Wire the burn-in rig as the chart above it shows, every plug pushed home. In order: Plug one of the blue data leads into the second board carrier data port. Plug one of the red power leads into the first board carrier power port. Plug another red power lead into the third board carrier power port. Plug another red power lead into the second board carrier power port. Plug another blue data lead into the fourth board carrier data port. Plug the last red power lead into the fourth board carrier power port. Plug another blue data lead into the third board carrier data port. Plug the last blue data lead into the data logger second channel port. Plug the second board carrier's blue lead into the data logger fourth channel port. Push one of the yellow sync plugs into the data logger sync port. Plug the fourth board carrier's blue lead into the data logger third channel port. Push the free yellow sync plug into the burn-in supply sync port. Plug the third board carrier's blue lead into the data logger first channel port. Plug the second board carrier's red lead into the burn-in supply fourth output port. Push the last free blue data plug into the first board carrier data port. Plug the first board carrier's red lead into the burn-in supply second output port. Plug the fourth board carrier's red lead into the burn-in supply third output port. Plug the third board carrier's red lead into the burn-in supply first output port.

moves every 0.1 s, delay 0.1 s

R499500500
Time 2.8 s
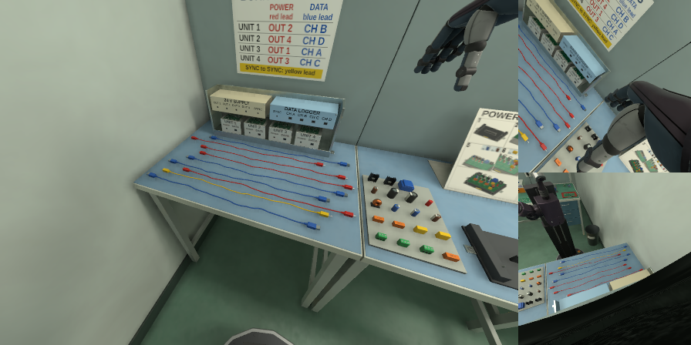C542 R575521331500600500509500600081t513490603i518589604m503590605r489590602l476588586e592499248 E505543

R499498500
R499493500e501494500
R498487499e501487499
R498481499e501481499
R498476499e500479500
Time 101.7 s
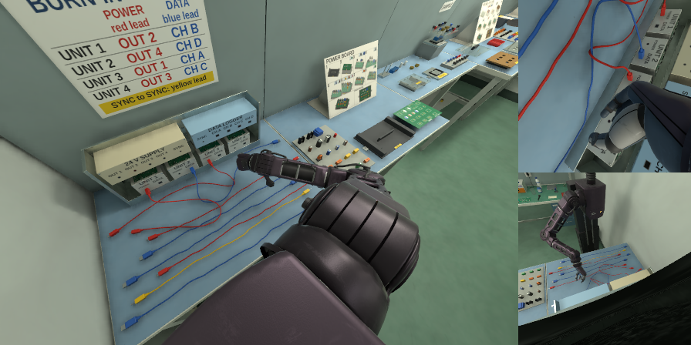C555 R495645365521562576404526506015t513520604i513559605m505537562r492534555l482533550e567600306 E455555

R530500511500519503500
R530500511501519503500
R529501510502518504500
R529502510502517504500
R529502510502518504500
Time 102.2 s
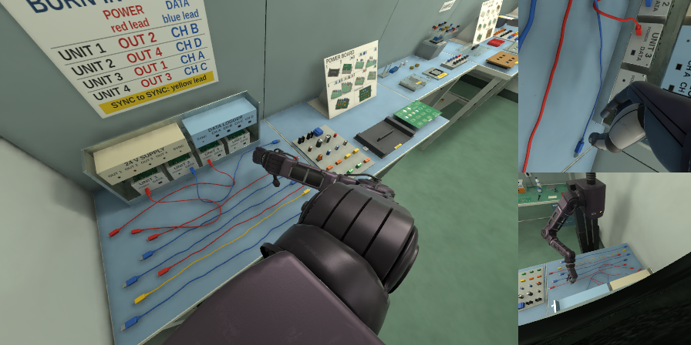C555 R512645371540563566409518538015t513520604i513559605m505537562r492534555l482533550e571603299 E455555

R528502510502518504500
R527503510502517504500
R528504510503517505500
R528504509504517505500
R527505508504517505500
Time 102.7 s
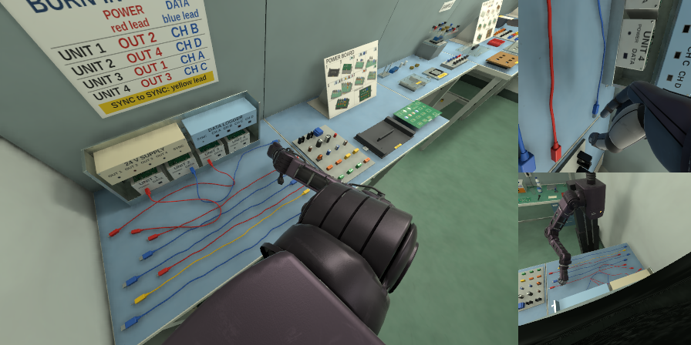C555 R528647377554565553425508566015t513520604i513559605m505537562r492534555l482533550e570608293 E455555

R527508509504517505500
R527510510504516505500
R521514510503510503500
R515516508
R507511504501501500500
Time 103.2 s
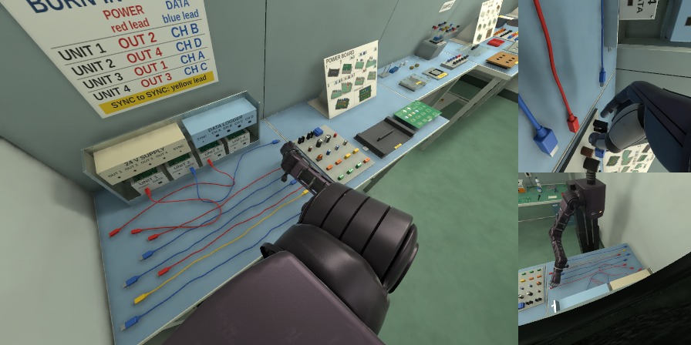C555 R540653381560567544441500581015t513520604i513559605m505537562r492534555l482533550e566612289 E455555

hold
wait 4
R499499500
hold
R498500500
hold
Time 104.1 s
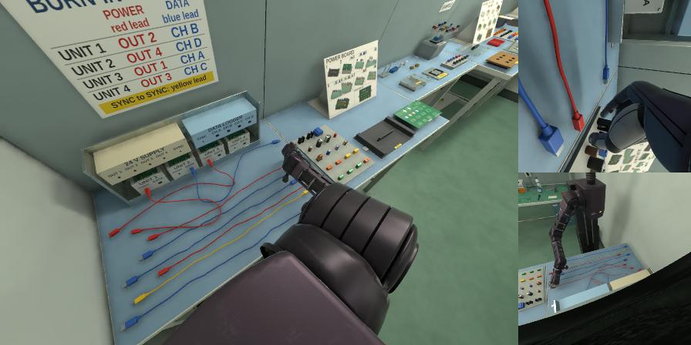C555 R542655382560567544441499581015t513520604i513559605m505537562r492534555l482533550e566612289 E455555

hold
hold
R502507502499503500500
R505515504499505500500
R504516503499504500500
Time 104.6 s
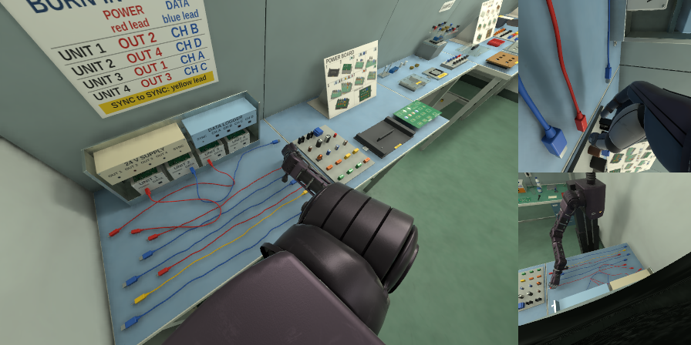C555 R543658383562567541444500583015t513520604i513559605m505537562r492534555l482533550e563614290 E455555

R502514501500502500500
R500511500500501500500
R500508499
hold
hold
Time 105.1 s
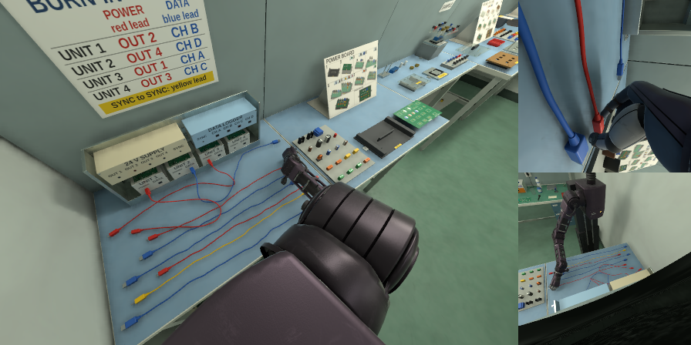C555 R544663383563567540446500584015t513520604i513559605m505537562r492534555l482533550e560615290 E455555

hold
R499500500t500505500i500495500
hold
Rt500505500i500495500
Rt500504500i500495500
Rt500504500i500495500
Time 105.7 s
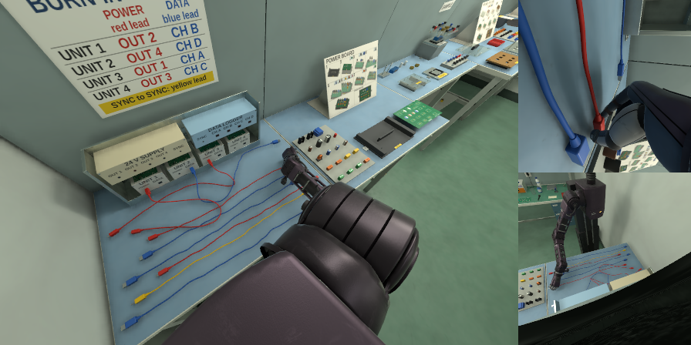C555 R543664383562567540446500584007t513525604i513554605m505537562r492534555l482533550e560615290 E455555

Rt500504500i501495500
Rt500504500i501494500
Rt500502499i500497499
Rt500508497i501492497m500500498r500500499l500500499
Rt501514495i502487494m500500497r500500497l500500498
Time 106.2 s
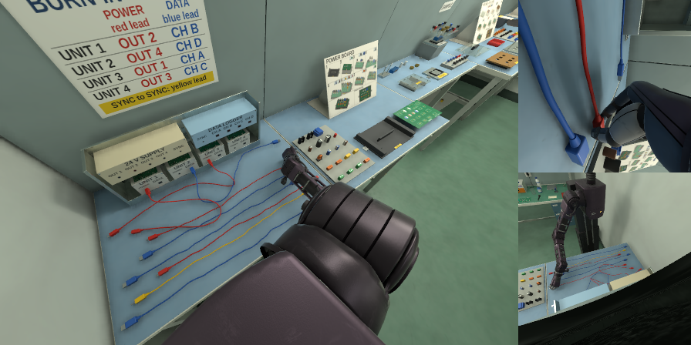C555 R543664383562567540446500584003t513527605i513550606m505537562r492534555l482533550e560615290 E455555

R499497499t501513496i502488496
R498493498t501507498i501493498m500500497l501500498
R495486497t501506498i501495498m500500497r500500498l501500498
R492478496500499500500r500500498
R483474492499494499500m500500497r500500498l500500498
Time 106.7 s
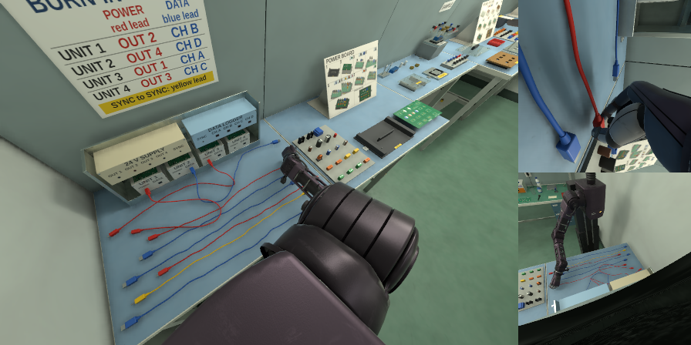C555 R542658382562567540446500584003t513528604i513550605m506537558r492534551l483533547e562614290 E455555

R469477486499488498500r500500498
R458481482498483498500
R456485481498482498500t501507498i501493498m500500498r500501498l500501499
R455487481497481498500t501509497i501491497l500501499
R454489481497481498500t501510497i501490497m500501498l500501499
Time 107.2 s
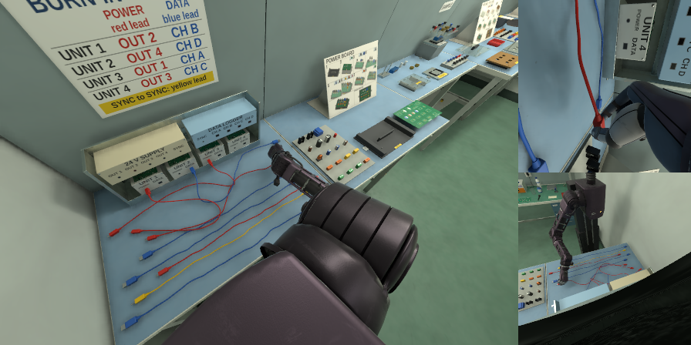C555 R521648374551567554424505565002t513528604i513550605m506537555r492535549l482534545e566612291 E455555

R454491481498481498500t502512496i502488496r499501498l500501499
R455493480498481498500t501513496i502487495m500501499l500501499
R455494480498481498500t502514496i503486495m500500499l500501499
R455496480498481498500r500501499
R454498480499481497500i502487495l500500499
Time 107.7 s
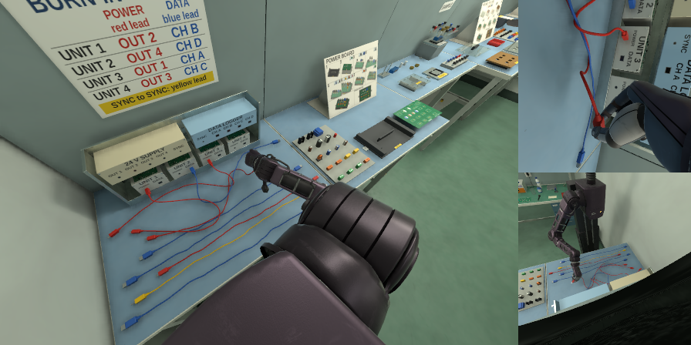C555 R499645365535567565408510538002t513529604i514549605m506538553r491536547l482535543e564611295 E455555

R454499479499481497500t502513495
R454499479499481497500
R454500480498481498500
R454501480499481498500
R455501481499481497500
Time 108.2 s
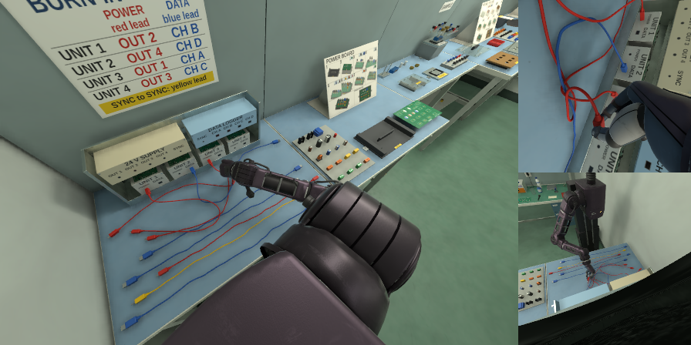C555 R471645353512567573401517500002t513529604i513549605m506538553r491536547l481535543e552612303 E455555

R454501481499481497500
R453502481500481497500
R454503482500481497500
R454504482500481497500
R453504484500481498500
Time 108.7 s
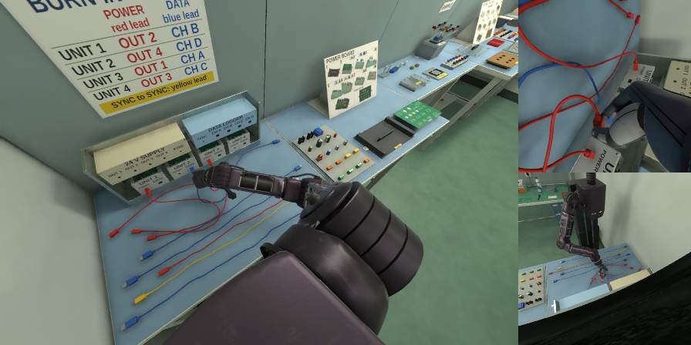C555 R446646344490567574409523466002t513529604i513549605m506538553r491536547l481535543e536612310 E455555

R452505487500481498500
R457507497500485498500
R468508509500491499500
R480507515
R488506514500499500500
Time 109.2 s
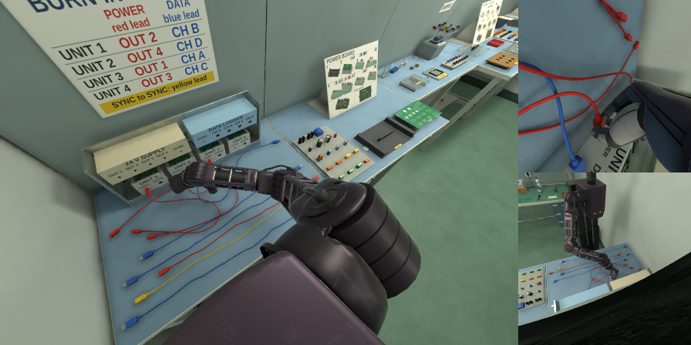C555 R426650344476567570419526447002t513529604i513549605m506538553r491536547l481535543e519609315 E455555

R494503509t502511497i502489496
Rt501507498i501493498
Rt501505499i501495499m500500501r500500501
Ri501495498l501500501
Ri501494498r500499501
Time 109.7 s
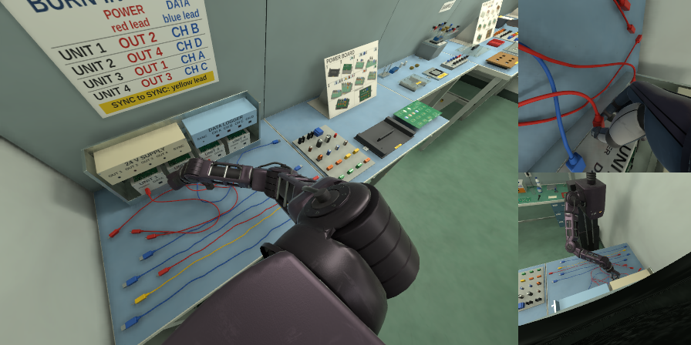C555 R425651347476567570419526447003t513528604i513550605m506538553r491536547l481535543e517608315 E455555

Rm500500501
hold
R500500498
hold
R500500498
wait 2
R498499500
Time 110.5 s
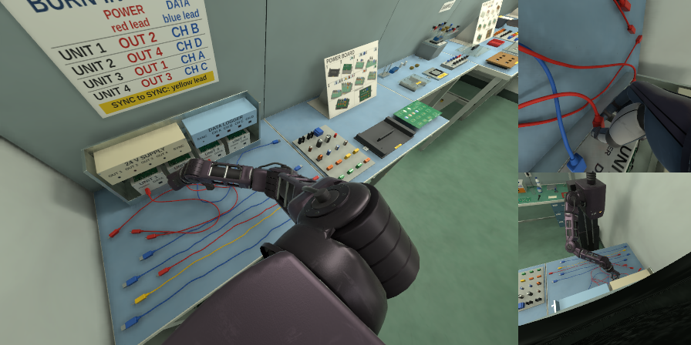C555 R425651347476567570419526447003t513528604i513550605m506538554r492535548l482535544e517608315 E455555

R496498501
R496498502
R497499502
R498499501
R499500501
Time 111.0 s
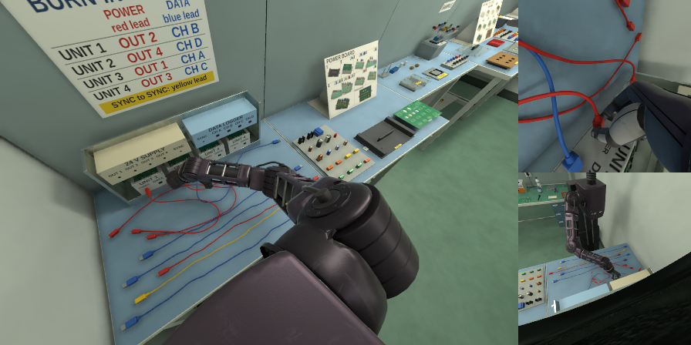C555 R423651348476567570419526447003t513528604i513550605m506538554r492535548l482535544e515607316 E455555

R498500501
R498500501
R498500502502499501500
R499500502504499502500
Rt501508498i501493498
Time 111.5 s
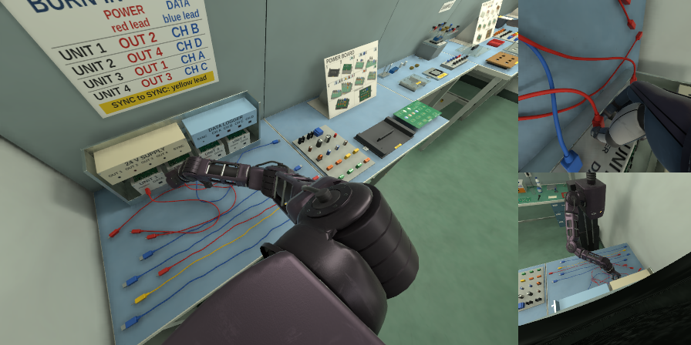C555 R422651349474565571419526447003t514528604i513550605m506538554r492535548l482535544e515607316 E455555

Rt501509497i501492497
R499500501t500511497i501490497m500500499r500501499
Rt501512496i502489496
Rt500513495i502487495l500500499
Rt501516493i503483493
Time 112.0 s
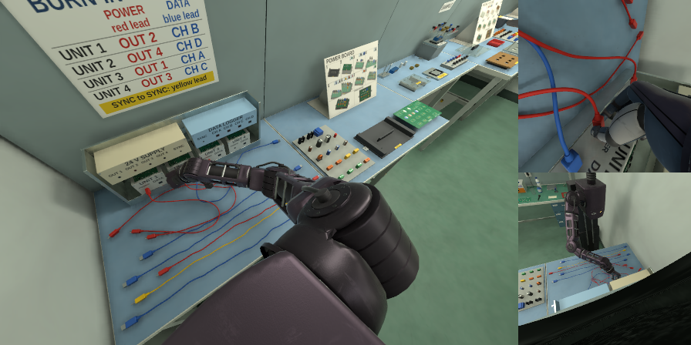C555 R423651349474565572419526447002t514529604i514550605m506538553r492536548l482535543e515607316 E455555

R499499502t502525488i504475487
R498499504t502526487i505474486
R497499506
R497499507
R496499508t502525488
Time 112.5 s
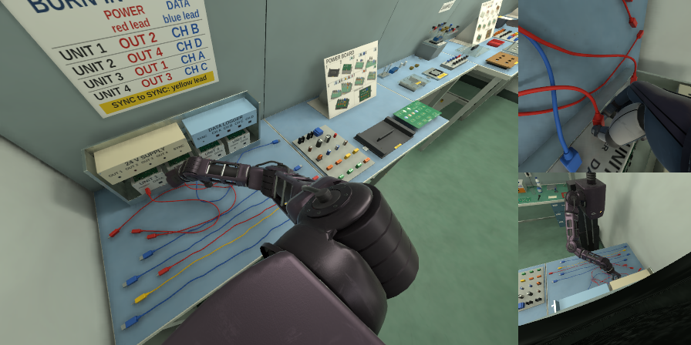C555 R422651351474565572419526447001t514530603i514549605m506538553r492536547l482535543e514607317 E455555

R496500510
R495500511
R495500511
R497500510
R498500510
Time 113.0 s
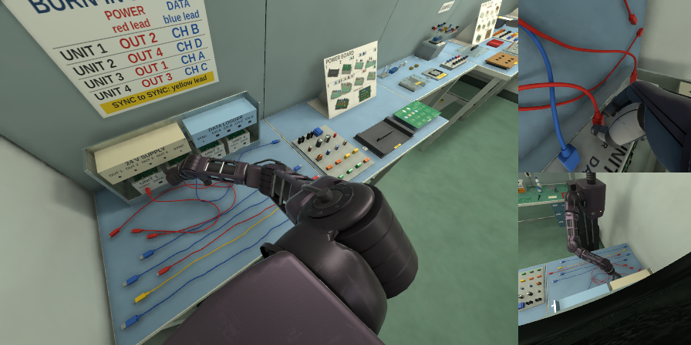C555 R421651353474565571419526447000t515530603i514549605m506538553r492536547l482535543e512606318 E455555

R499500507
R500500504
R500500500
R500500497
R500500497
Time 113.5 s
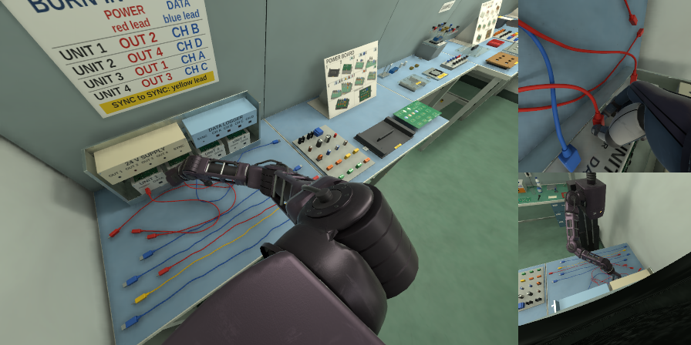C555 R422651351474565572419526447001t514530603i514550605m506538553r492536547l482535543e514606316 E455555

hold
Rt502518492i503480491m500500499
Rt501511497i501488496r500500499
hold
hold
Rt502512496
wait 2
R500499498t501506498i501494498
Rt499500500i500499500
Rt500498500i500502500
Rt500496500i500504500
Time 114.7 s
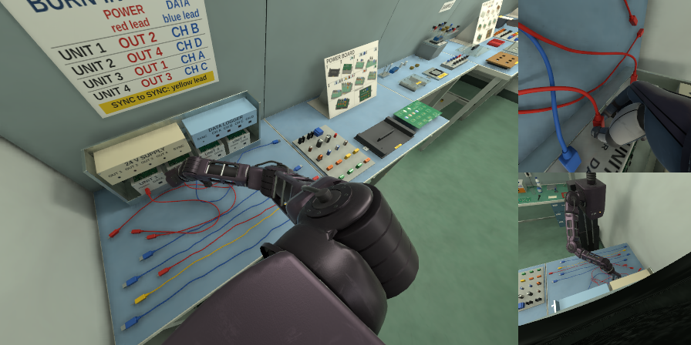C555 R422651350474565572419526447003t513528604i513551606m506538552r492536547l482535542e514607316 E455555

Rt500492500i500508500m500500502r500500501l500500501
Rm500499506r500498505l500499502
Rm500499507r500499504l500498505
Rm500499506r500498506l500499503
Rm499500505
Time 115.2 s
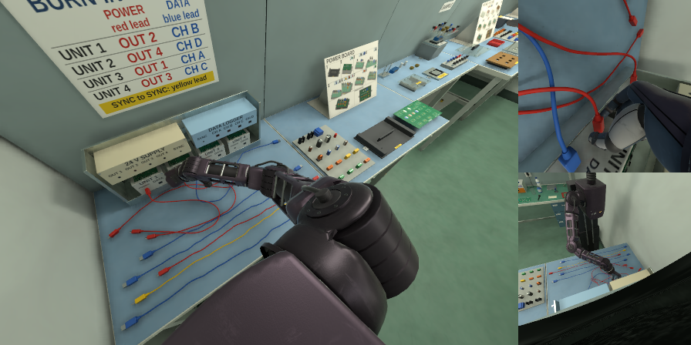C555 R422651350474565572419526447015t513520604i513559606m506536559r492535551l482533546e514607316 E455555

Rr500499504l501500501
R501498496r500500502
R504495490l500500501
R511490482500501501500r500500501l500500501
R521487475499504502500l500500501
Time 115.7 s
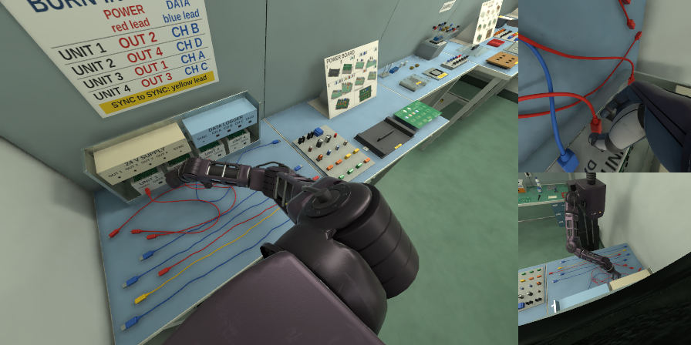C555 R423649348474565572419526448016t513520604i513559606m505536562r492534555l482533547e515607315 E455555

R530488477499509503500l500500501
R536492486499514505500l500500501e533515481
R537496494498517506500l500500501e532515478
R538498497498518506500l500500501e531513477
R539499498498518505500
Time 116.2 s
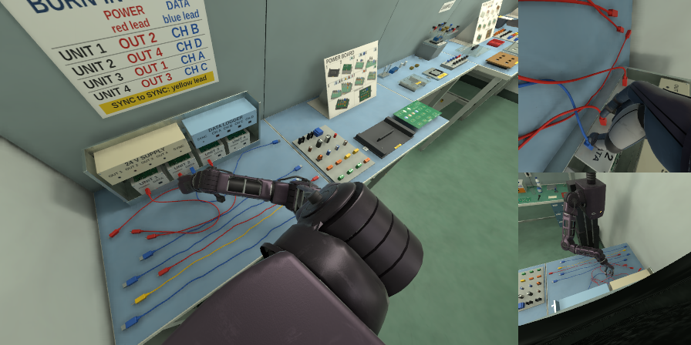C555 R443645340486565574406516469016t513520604i513559606m505536562r492534555l482533549e535615306 E455555

R541499497498518505500
R543499495499518506500l501500501
R546500494500518505500
R548500493500519504500
R550500491500519504500
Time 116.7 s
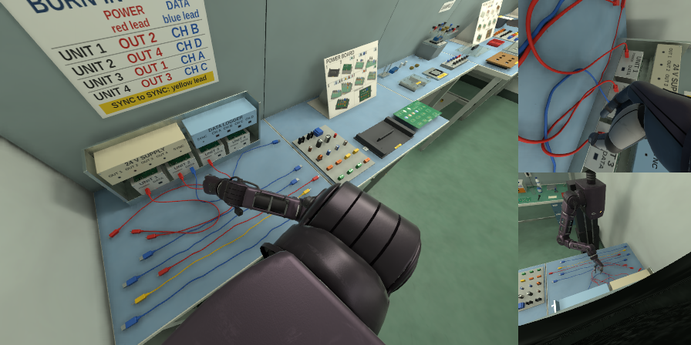C555 R467645338505567574400506501016t513520604i513559606m505536562r492534556l482533550e552619291 E455555

R551500491501518504500
R551500490501517503500
R551501490501518503500
R551502489501518502500
R551503488501518501500
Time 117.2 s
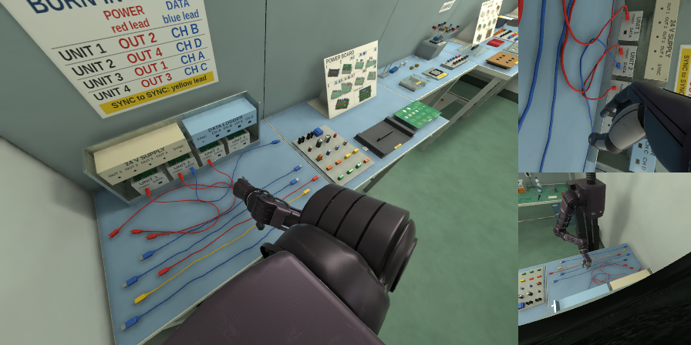C555 R493645334522567571405499530016t513520604i513559606m505536562r492534556l482533550e566616274 E455555

R551503488501518501500
R550504488501519500500
R549505487500519499500
R549506486499519499500
R549507485499519499500
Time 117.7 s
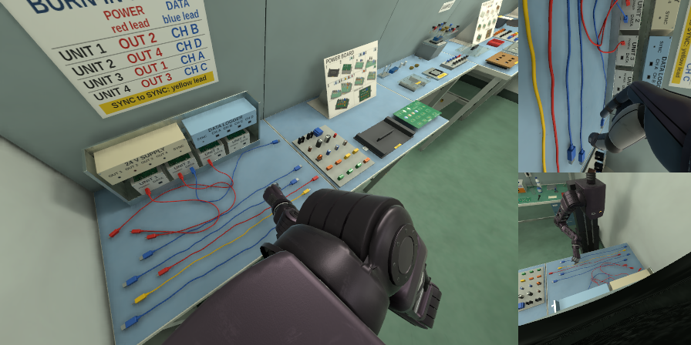C555 R524647326545567558422498563016t513520604i513559606m505536562r492534556l482533550e576608247 E455555

R548508486499518498500
R547510488499518498500e507484480
R539513493500514499500e508488492
R526518501500508499500e504496499
R513516504
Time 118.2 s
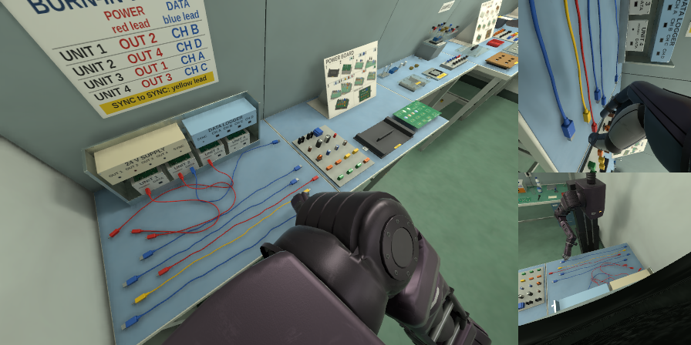C555 R546652321559567544441499581016t513520604i513559606m505536562r492534556l482533550e578601238 E455555

hold
R499502500
R498500499
hold
hold
hold
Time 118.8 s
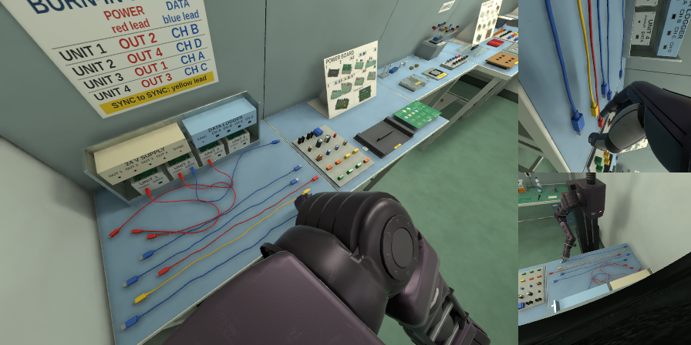C555 R548655322560567543442500582016t513520604i513559606m505536562r492534556l482533550e578602238 E455555

R498500502
R497500502
hold
hold
R502508501500503500500
R504516502500505500500
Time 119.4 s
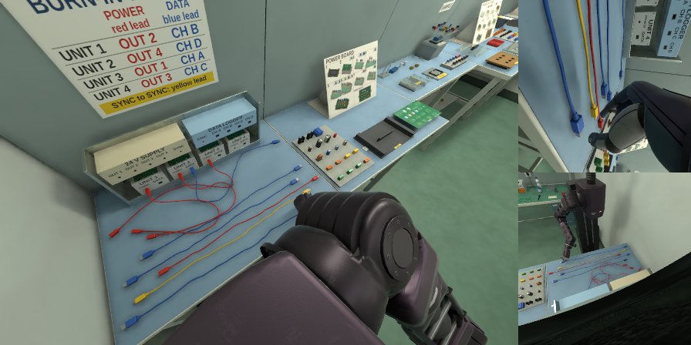C555 R548655322561567543442500582016t513520604i513559606m505536562r492534556l482533550e577603238 E455555

R503517501500504500500e493508502
R501514501500502500500e498504506
R500511500e501502507
R500508500e502501507
R499504500e502501505
